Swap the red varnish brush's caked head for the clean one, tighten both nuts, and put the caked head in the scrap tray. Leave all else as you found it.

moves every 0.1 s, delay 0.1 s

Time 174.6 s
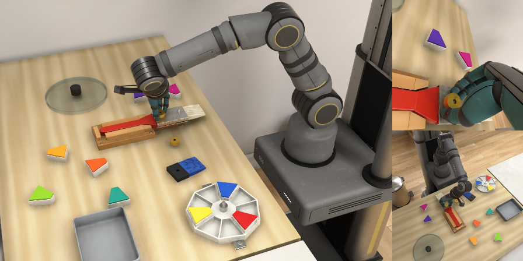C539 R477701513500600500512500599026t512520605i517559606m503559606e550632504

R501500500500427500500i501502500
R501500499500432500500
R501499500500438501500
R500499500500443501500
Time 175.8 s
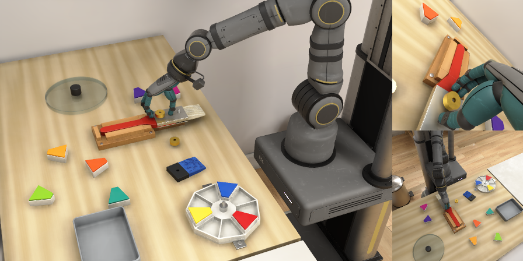C539 R478702514502600500401502483037t512514605i518564605m503564606e575625515

R497498499499441502500
R498498500499435502500
R498499500499430502500
R498499500499426501500
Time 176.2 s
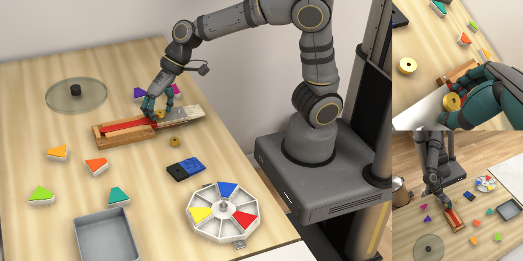C539 R478701514501600501428501431037t512514605i518564605m503564606e564627513

R499500500499424500500
R500500500498426499500t500506500i500495500m501494500
R501501501499434499500t500511500i500490500m501489500
R500500501499447499500i500490500m500491500
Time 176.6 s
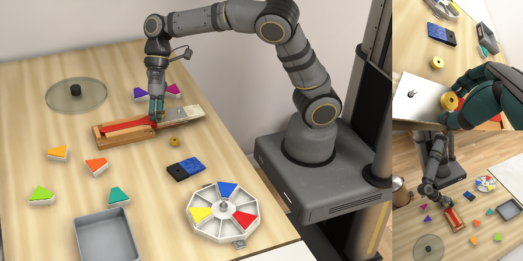C539 R477701514500600501498501400036t512515605i518564605m503563606e545634511

R500500501499467500500t501507499i500496499m500498499
R500500500499483500500t501512496i499493497m500497498
Rt502520493i499487496m500495497
Rt501521492i499486495m500494497
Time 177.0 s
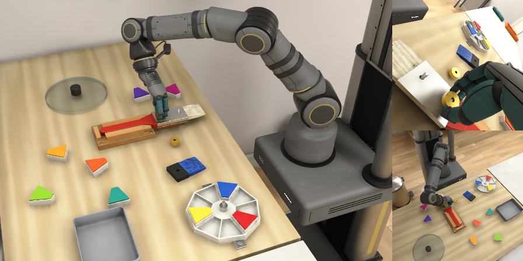C539 R477701514500600500542500409021t513523605i518557605m503556605e536641512

Ri500485496m500493498
Rt500520493
R500499499500503500500
R500499500500514500500
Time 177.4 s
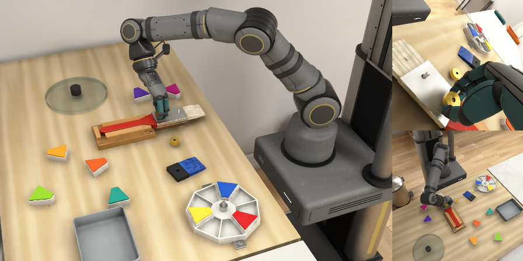C539 R477701514500600500544500410018t514525604i518556605m503555605e536641512

R500499500501530500500
R500499500501548500500
R500499500500563500500
R500499500500572500500
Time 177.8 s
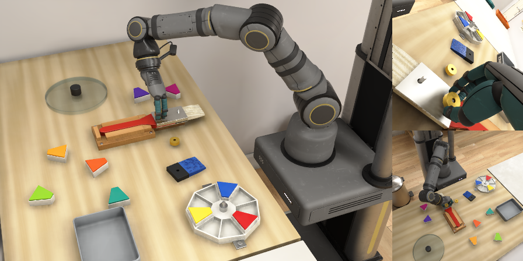C539 R477701514500600500522500402017t511525604i519555605m503555605e540637512

R501499500500576500500
R501499500500574500500t505520493m501493497
R501500501500571500500
R501500501500565500500
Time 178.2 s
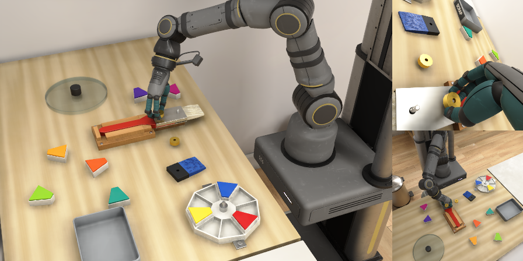C539 R478701514500600501448501415017t510525604i519555605m503555605e558628512

R501500501500559500500
R500500500500554501500t506520492
R499499500500551501500
R498499499500548502500
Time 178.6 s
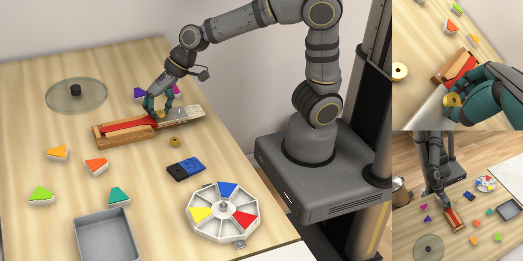C539 R478702514502600500409502459017t510525604i519555605m503555605e573625515

R498499499500547501500
R498499499501546501500
R498499499501545501500
R497499500501542501500
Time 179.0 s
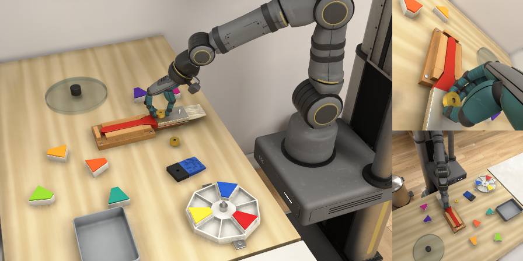C539 R478702514501600500401501515017t512525604i519555605m503554605e577625514

R497499500501538501500
R498499501500534501500
R499499501500531501500
R499499501500530500500
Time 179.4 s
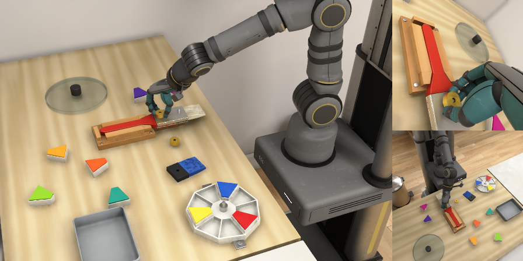C539 R478702513501600500413500550017t512525604i519555605m503554605e574625512

R499499500500530500500t505520493i498486495
R499499500500530500500
R499499500500529500500
R499499500501529500500
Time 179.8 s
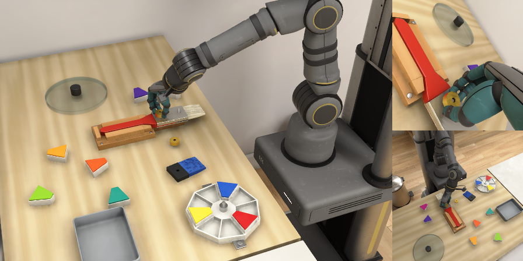C539 R478701514500600500437500577017t512525604i519555605m503554605e568626510

R499500500501529500500
R500500500500529500500
R500500500500529500500
R500499501500529500500
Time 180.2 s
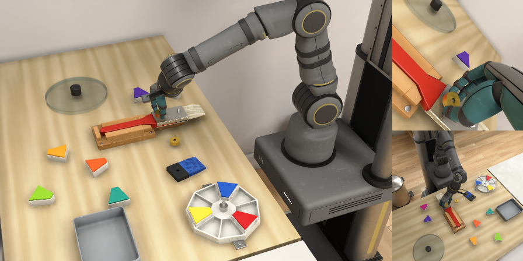C539 R478701513500600500463500593017t512525604i519555605m503554605e562627508

R499499500500529500500
R499499500500529500500
R499499500500529500500
R500500500500529500500t507521493
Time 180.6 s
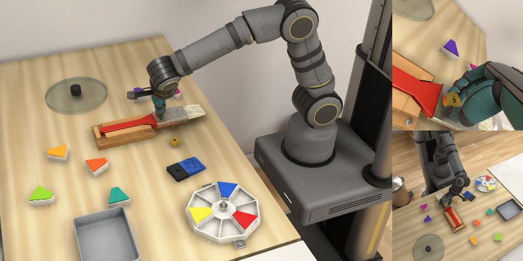C539 R478701513500600500493500600017t511525604i519555605m503554605e555630506

R500500500500530499500
R500500500500530499500
R500499501500529499500
R500499501500524500500
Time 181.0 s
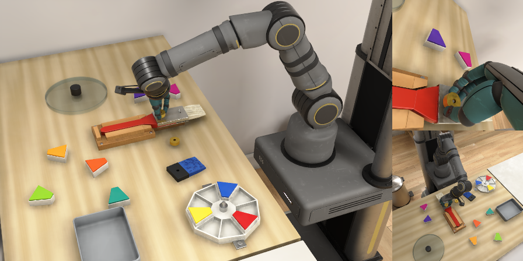C539 R478701513500600500520500598017t511525604i519555605m503555605e548633504

R500499500500518500500
R500499500500513500500t509520492
R500499500500511500500
R500499500500510500500
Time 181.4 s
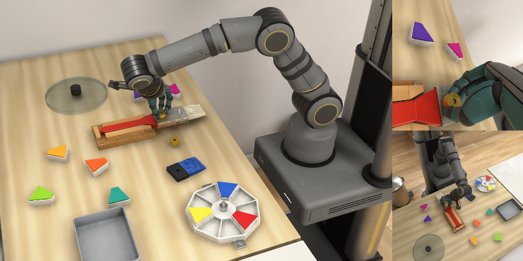C539 R478701514500600500545500589017t511525604i519554605m503555605e543636503

R500500500500499500500
Ri497487495m501491496
R500499500500495500500
R500499500
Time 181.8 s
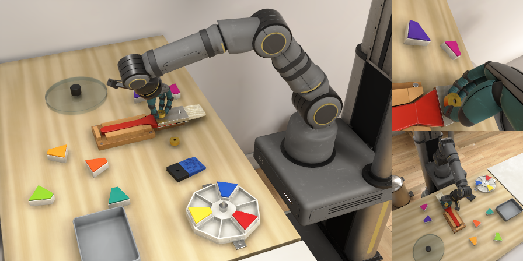C539 R477701514500600500549500587017t511525604i519554605m503556605e542637503

hold
Rt507518494i499488496m500493497
Rt503508498i500495499m500497499
R500499500500500500500t499500500i501500500m500501500
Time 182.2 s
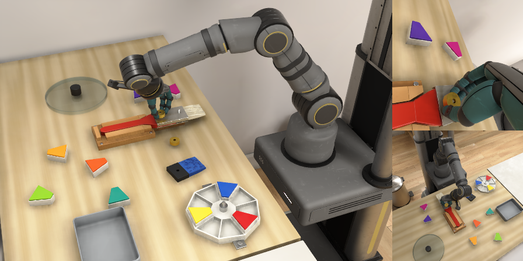C539 R478701513500600500546500589018t513525604i517555605m504555604e543637503

Rt499499500i500501500m500502500
Rt500499500i500501500m500502500
Rt500498500i500502500m500503500
Rt500495500i500504500m500505500
Rt501491500i500507500m500506500
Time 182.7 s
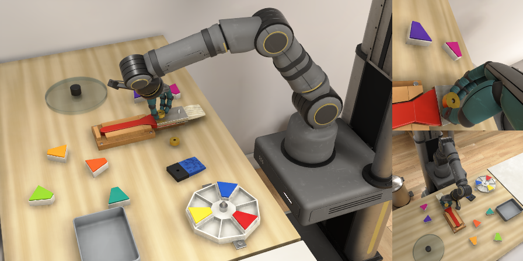C539 R478701513500600500546500589024t512522604i518558605m504558605e543637503

Rt501493500i500505500
hold
R500498500500499500500m500502500
R501490498
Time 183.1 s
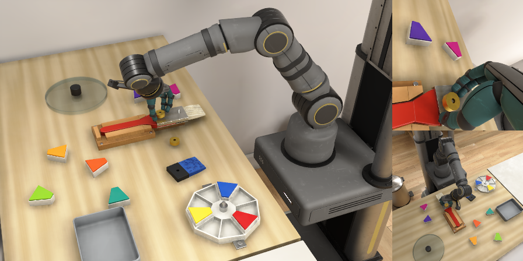C539 R478701513500600500546500589036t512515604i518564605m504563605e543637503

R503482495500495500500
R505479491500484500500
R507481488500471500500
R508487486500461500500
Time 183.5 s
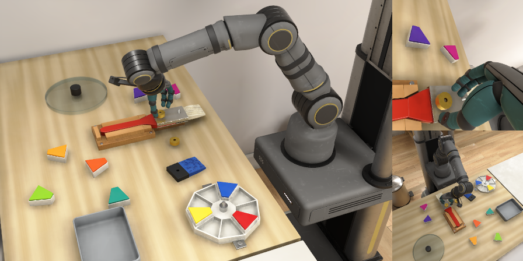C539 R479697512500600500539500592037t512515604i518564605m504564605e545635503

R508491485500457500500
R508495486500456500500
R508497486500455500500
R509498486500455500500
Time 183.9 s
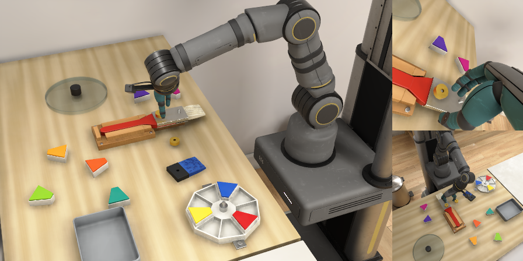C539 R481694507500600500495500600037t512515604i518564605m504564605e556629505

R509499486500455500500
R508500485500455500500
R508500486500455500500
R508502485500455500500
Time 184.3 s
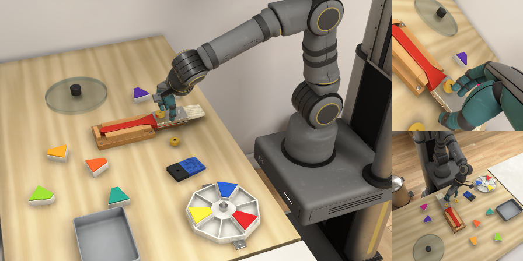C539 R484694504500600500455500589037t512515604i518564605m504564605e569626509

R508503486500456500500
R508505487500456500500
R507506488500456500500
R506509489499455500500
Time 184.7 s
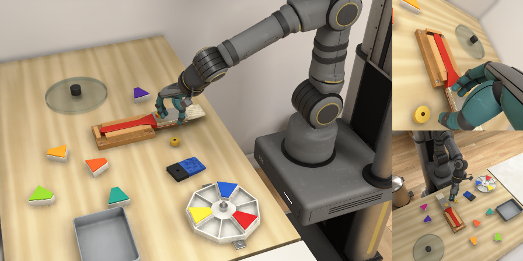C539 R487695499500600500415500553037t512515604i518564605m504564605e579625513

R505511490500457500500
R503514493500464500500
R502514495500473500500
R501511498
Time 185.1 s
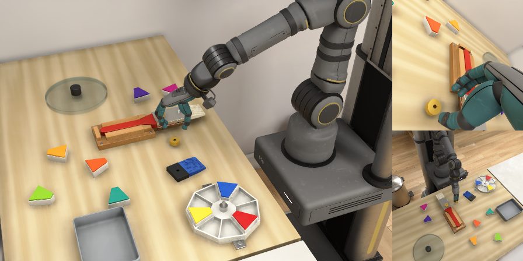C539 R488698496500600500401500512037t512515604i518564605m504564605e585626517

R500506499
hold
R499500500500499500500
hold
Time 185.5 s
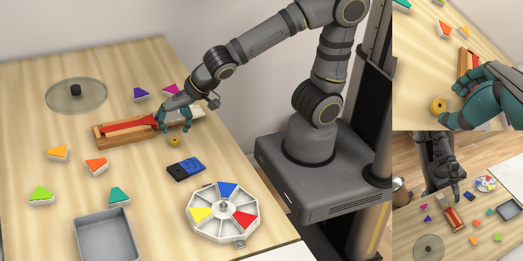C539 R489700495500600500400500503037t512515604i518564605m504564605e585626518

hold
R500500500
R500502500
R499508500500501500500
R499514500
R499519500500502500500
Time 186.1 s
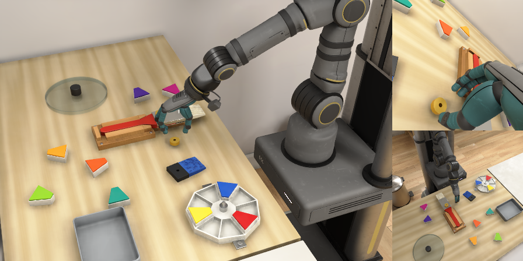C539 R489701495500600500400500502037t512515604i518564605m504564605e585626518

R499521500
R499520500
R499516500t500504500i500496500m500497500
R499511500t500510500i500491500m500491500
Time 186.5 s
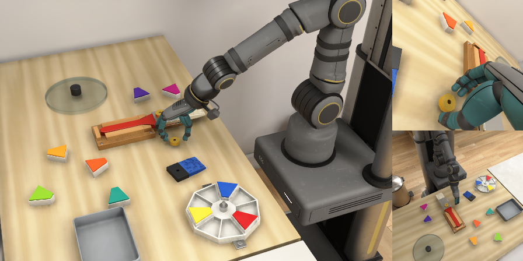C539 R489707495500600500400500504037t512515604i518564605m504564605e582625516

R499506500500499500500t500512500i500488500m500489500
R499502501500498500500t500503501i500499500m500497501
Rt501504499i500497499m500501500
Rt501510497i500494498m500500499
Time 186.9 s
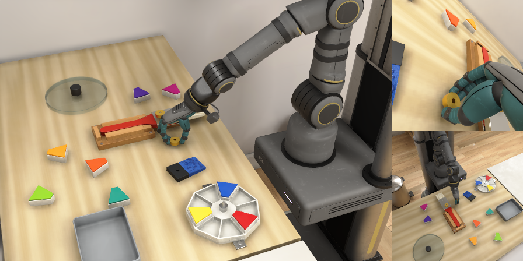C539 R488709495500600500400500503022t512522605i518557606m504556605e581625515

Rt502515495i499490497m500497498
R500500500t501513496
Rt501513496i499488496m500496499
hold
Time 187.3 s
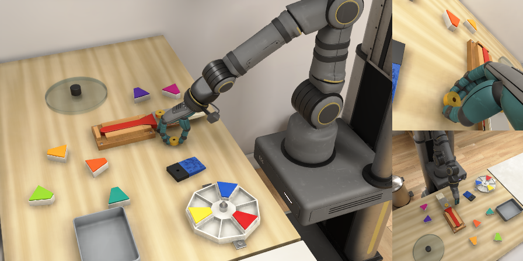C539 R488710495500600500400500503019t512525604i517556605m504556604e581625515

hold
R499490500t502513496i500488497
R499481500500497500500
R499472500500486500500
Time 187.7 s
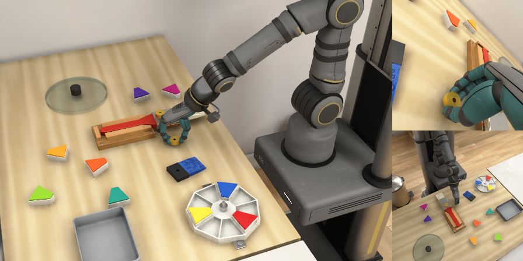C539 R488709495500600500400500503018t512525604i518556605m504555604e581625516

R500470501500474500500
R500471502500463500500
R500475505500458500500
R499479508500455500500
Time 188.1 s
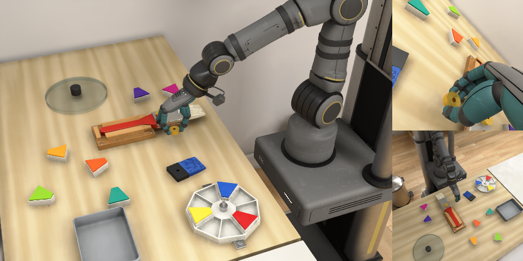C539 R489700496500600500403500477018t512525604i518556605m504555604e585626521

R499482512500454500500e487507534
R500486515500454500500e482508533
R500490518500454500500
R500494520500454500500
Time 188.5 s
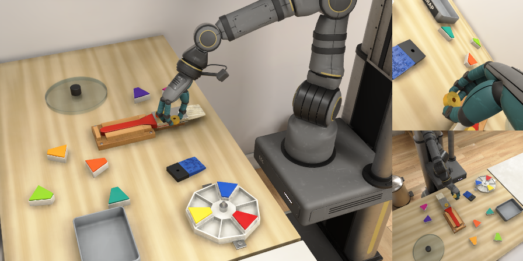C539 R489694499500600500424500435018t512525604i518556605m504555604e582628531

R500496522500454500500
R500498523500454500500
R501500523500454500500
R501501523500455500500
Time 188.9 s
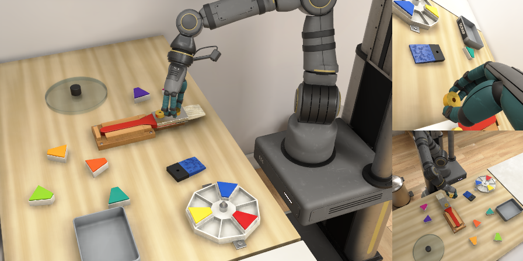C539 R489692505500600500464500407018t512525604i518556605m504555604e573631540

R501502522500455500500
R501502523501455500500
R501501523501457500500
R501501523501465499500t503513496
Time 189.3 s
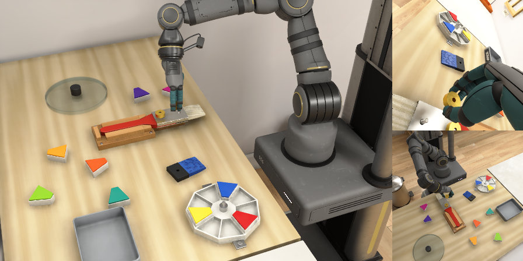C539 R489693512499600500512500401018t512525604i518556605m504555604e562639550

R501500520500475499500
R500500514500485499500
R500500508
hold
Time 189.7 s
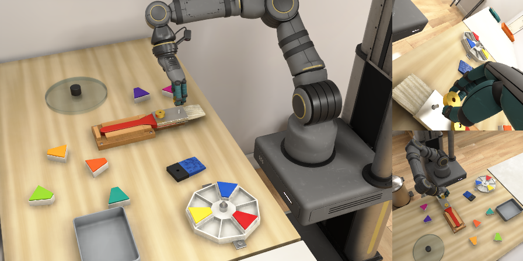C539 R489693518500600500538500408018t513525604i518556605m504555604e554645553

hold
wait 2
R500502500
R500504500
R501506500
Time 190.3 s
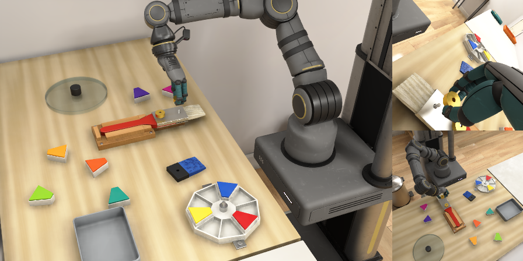C539 R489693519500600500540500408018t513525604i518556605m504555604e553646553

R501507500
R501508499
R501508499
R501508499
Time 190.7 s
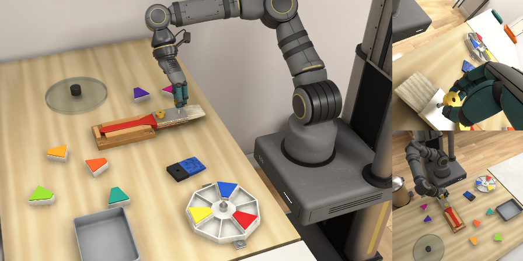C539 R490696519500600500539500408018t513525604i518556605m504555604e553646554

R500507500
R500506500
R500505500
hold
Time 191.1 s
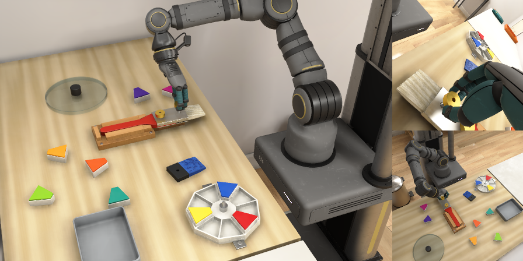C539 R490698519500600500539500408018t513525604i518556605m504555604e553647554

R500503500
hold
R500502500
R499503500
